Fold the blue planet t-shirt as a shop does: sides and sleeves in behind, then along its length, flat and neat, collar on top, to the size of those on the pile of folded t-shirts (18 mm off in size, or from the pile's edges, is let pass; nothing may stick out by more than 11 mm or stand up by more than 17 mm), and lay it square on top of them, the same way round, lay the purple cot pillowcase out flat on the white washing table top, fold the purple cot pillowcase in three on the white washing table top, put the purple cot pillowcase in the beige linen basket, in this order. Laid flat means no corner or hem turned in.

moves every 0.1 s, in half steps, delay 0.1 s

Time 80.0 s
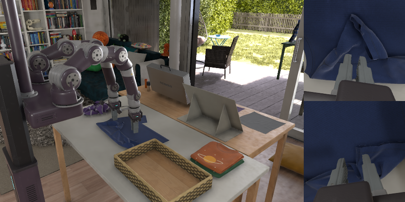C522 R477686582499600500541500409028e458566560 L441687625500600500549500413010e420565613

R504512493498480499500 L496516488501480498500
R503508495498486499500 L495512492501486498500
L498506496
L498500499500498500500
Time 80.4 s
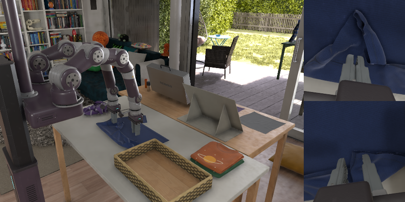C522 R478689581500600499555500417028e459568559 L441691623500600500562500422005e420568612

hold
hold
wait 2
R494500499500504500500
R488500497500510500500 L499500497
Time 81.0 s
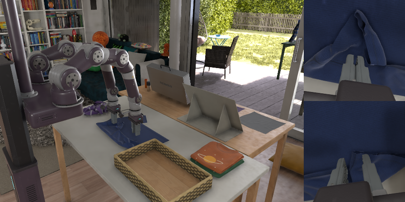C522 R478689581500600500555500417028e459568559 L441691623500600500563500422005e421569612

R484502495500516500500 L499502497
R480506494500520500500 L498504499
R480512494502524501500 L498508499
R483516497502526501500 L498512499
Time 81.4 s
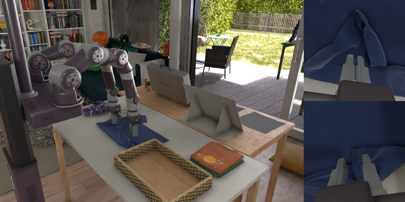C522 R475691580500600500544500410028e458569560 L441692623500600500563500422005e421569612

R488518497500526500500 L498514499
R492520497500524500500 L498516499
R495524497500514500500 L498518499
R498526499 L498518499
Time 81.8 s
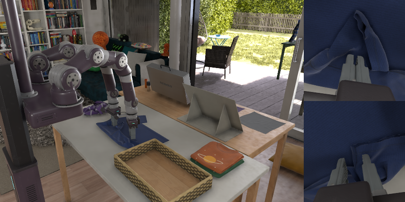C522 R473696579499600500527500404028e457572561 L441696623500600500563500422005e421573612

R500522500 L500514500
R498518499501500498500 L498510499
L498504499
R498500499
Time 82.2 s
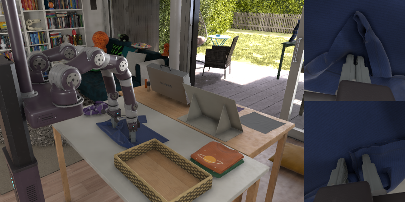C522 R473701579500600500526500403028e457578561 L441700623500600500563500422005e421577612

hold
L498500499
R498500499500500500496 L498500499500500500510
R499500497 L500498500
R499498497500500500497 L499498502500500500512
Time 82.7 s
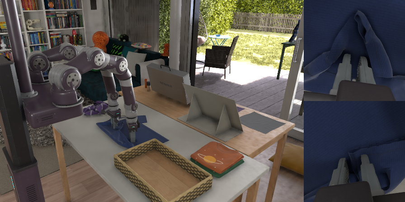C522 R473701579500600500526500403024e457578561 L441700623500600500563500422015e421577613

R499498497 L501500503
R500500496500500500496 L501500503500500500511
hold
R499498494500500500497 L500498500500500500511
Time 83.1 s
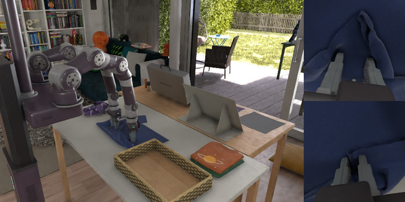C522 R473701579500600500526500403017e458578561 L441700623500600500563500422038e421577613

L502498501
R500500496500500500497 L501500503500500500512
R500500496
R499498497500500500497 L499498502500500500511
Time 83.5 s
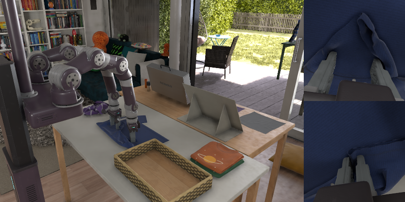C522 R473701578500600499526499403011e458578560 L442700624500600500563500422060e421577613

R498498496 L501498503
R499500494500500500497 L502500501501500498511
R500500496 L502500501
R500500496 L501498503500500500512
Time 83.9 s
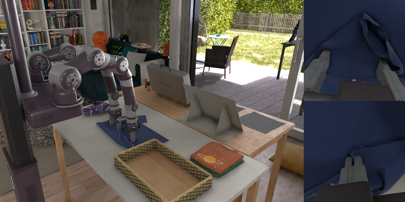C522 R473701577500600499526499403003e458577560 L442700625500600500563500422082e421578613

R500500496 L501498503
R500500496 L502500501
hold
L500498500
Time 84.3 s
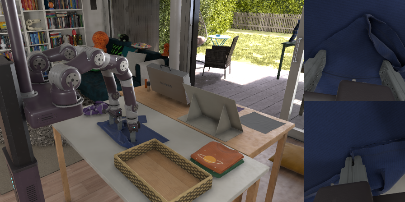C522 R473701577500600499526500403003e459577560 L442700625500600500563500422094e421578614

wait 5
L500500500
hold
hold
hold
hold
L498504499
L498506499
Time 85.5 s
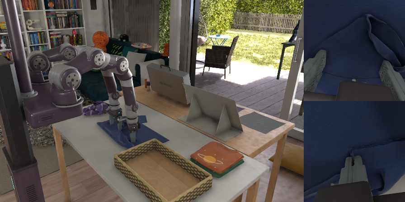C522 R473701577500600499526500403003e459577560 L443700625500600500563500422094e421578614

hold
R498500499 L498506499
hold
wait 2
R500492493500506500500
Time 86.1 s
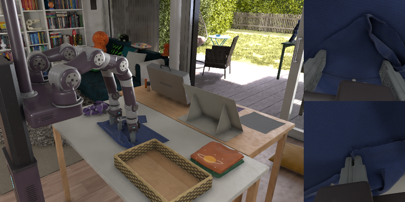C522 R473701577500600499526500403003e459577560 L443700625500600500563500422094e421578614

R503482488500512500500
R506472483500518500500
R507466478500522500500
R507464474500528500500
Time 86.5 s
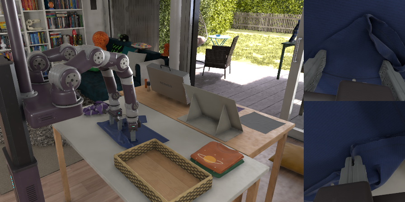C522 R474696574500600500515500401003e460574558 L443700625500600500563500422094e421578614

R509466470500532500500
R511468471500534500500
R514468471500534500500
R512470470500534500500
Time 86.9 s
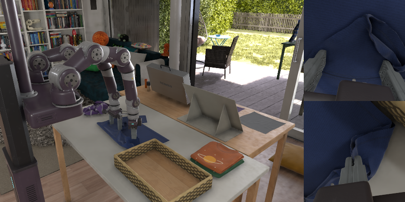C522 R477688567500600500488500401003e463564553 L443700625500600500563500422094e421578614

R512472470500534500500
R511474471499532502500
R510478473499532502500
R508482472498534499500
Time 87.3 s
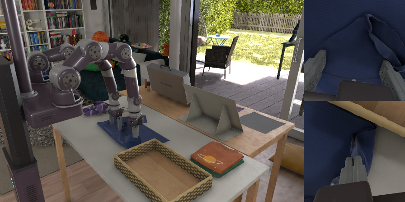C522 R479683561500600501466500406003e465559549 L443700625500600500563500422094e421578614

R505486473498534499500
R503488473500534500500
R498492473500534500500
R496494472500534500500
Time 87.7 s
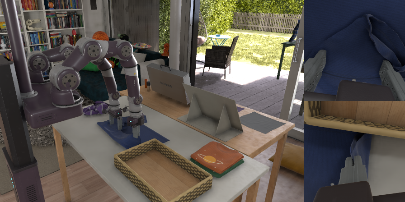C522 R480680555500600500442500418003e466556545 L443700625500600500563500422094e421578614

R494494472500532500500
R491496473500530500500
R482502472499524502500
R471516470498512499500
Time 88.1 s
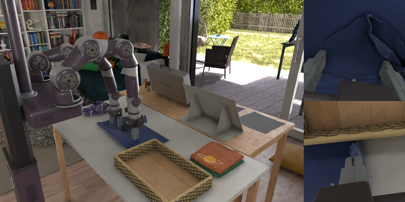C522 R479680549500600500425500434003e467554541 L443700625500600500563500422094e421578614

R462530467498504499500
R461534468
R468530475
R489516491497500505500
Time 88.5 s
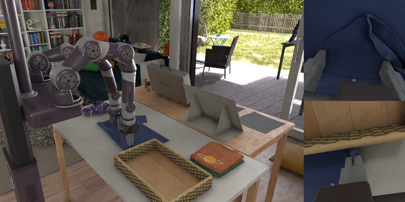C522 R471686542500600500422500437003e468558541 L443700625500600500563500422094e421578614

R511500509494500510500
R527494521493500512500
R532494527492500514500
R534500528488500516500
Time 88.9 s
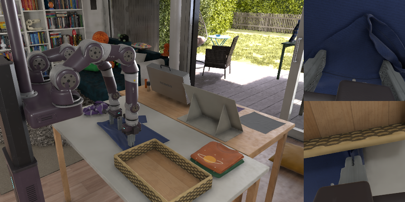C522 R475687546491599494423489437003e470561542 L443700625500600500563500422094e421578614

R532512527486500519500e527536521
R532520527486500519500e528548522
R529526525486500519500
R524528522489500517500 L498504499
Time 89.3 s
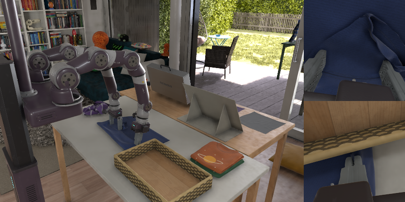C522 R482690551478596485425473439003e474568546 L443700625500600500563500422094e421578614

R521526520493500512500
R515524514493500507500
R511520509494500506500
R506512506498500503500
